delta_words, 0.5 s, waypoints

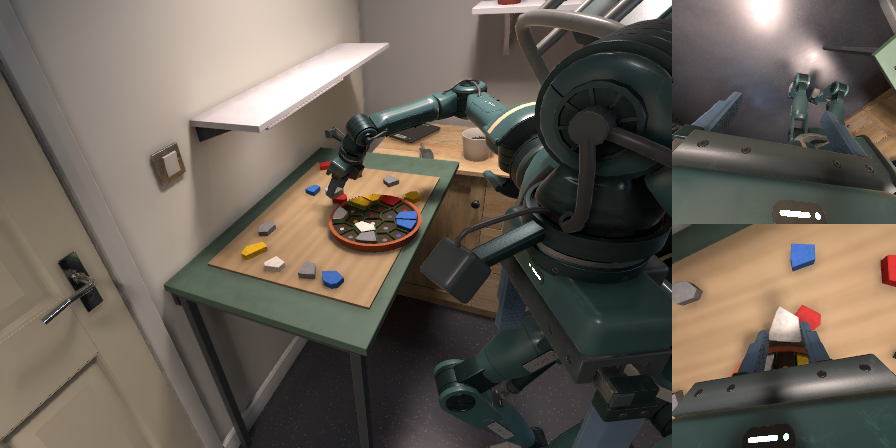R -54 550 1002, -39 88 26, 55 0 83, 44. L 129 279 190, 0 100 0, -6 0 100, 110. Base. Camera 626, -5 55 83, 100 10 0

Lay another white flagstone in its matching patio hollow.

R right 14 down 3 near 112 tipnear 1 cw 9 close 6 L right 0 B500500500
